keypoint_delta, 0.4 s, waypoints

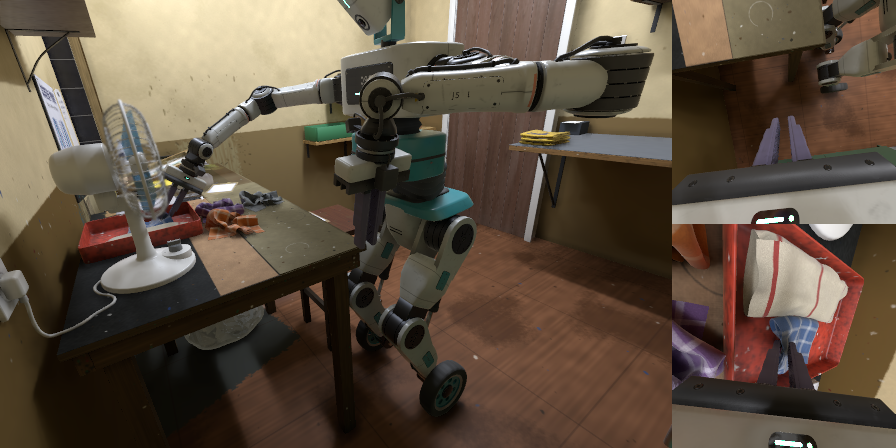R -597 349 998, -52 79 -33, -66 -62 -42, 15. L 41 262 555, -10 98 17, 84 0 54, 16. Base. Camera 1134, -2 38 93, 100 6 0

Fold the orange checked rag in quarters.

R513482509515510509512514507 L500500500 B500500500
